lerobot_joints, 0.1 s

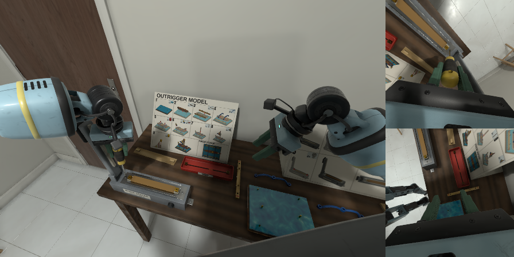R joints 42 59 -18 125 -95 92 -15, 391 -276 271, 22 41 -88, 88 -47 1, 50. L joints 111 29 -110 93 -87 81 -112, 500 173 226, 6 14 -99, -12 98 13, 33. Torso joints 508. Base. Head -10 41. Camera 108 -16 642, 74 -14 -66, -18 -98 0
{"right_j1.pos": 41.9, "right_j2.pos": 59.4, "right_j3.pos": -18.1, "right_j4.pos": 125.1, "right_j5.pos": -95.3, "right_j6.pos": 91.5, "right_j7.pos": -15.1, "right_grip.pos": 46, "left_j1.pos": 111.4, "left_j2.pos": 29.2, "left_j3.pos": -109.6, "left_j4.pos": 92.5, "left_j5.pos": -87.5, "left_j6.pos": 81.1, "left_j7.pos": -111.9, "left_grip.pos": 30, "t1.pos": 508.1, "forward.pos": 0.0, "left.pos": 0.0, "turn_left.pos": 0.0, "pan.pos": -10.4, "tilt.pos": 41.0}

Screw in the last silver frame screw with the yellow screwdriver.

{"right_j1.pos": 42.1, "right_j2.pos": 59.4, "right_j3.pos": -18.1, "right_j4.pos": 125.1, "right_j5.pos": -95.2, "right_j6.pos": 91.6, "right_j7.pos": -15.0, "right_grip.pos": 55, "left_j1.pos": 111.0, "left_j2.pos": 29.2, "left_j3.pos": -109.3, "left_j4.pos": 92.5, "left_j5.pos": -87.9, "left_j6.pos": 81.1, "left_j7.pos": -139.0, "left_grip.pos": 0, "t1.pos": 507.7, "forward.pos": -0.1, "left.pos": 0.1, "turn_left.pos": 0.0, "pan.pos": -10.5, "tilt.pos": 40.9}
